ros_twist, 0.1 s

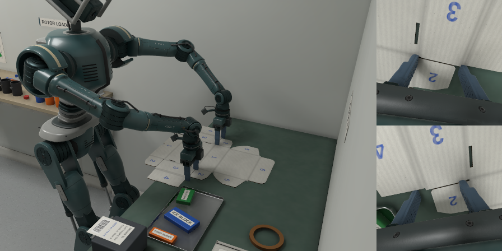R 521 22 815, 2 7 -100, 0 100 7, 69. L 522 343 814, 2 -4 -100, 0 100 -4, 72. Base. Camera 983 -1063 1592, -37 82 -44, 91 42 3

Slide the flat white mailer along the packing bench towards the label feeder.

right_twist: {linear: {x: 0.000, y: -0.076, z: 0.008}, angular: {x: 0.06, y: 0.16, z: 0.01}}
right_gripper: {position: 0.070}
left_twist: {linear: {x: -0.004, y: -0.089, z: -0.001}, angular: {x: 0.00, y: 0.00, z: 0.00}}
left_gripper: {position: 0.070}
cmd_vel: {linear: {x: 0.000, y: 0.000}, angular: {z: 0.00}}
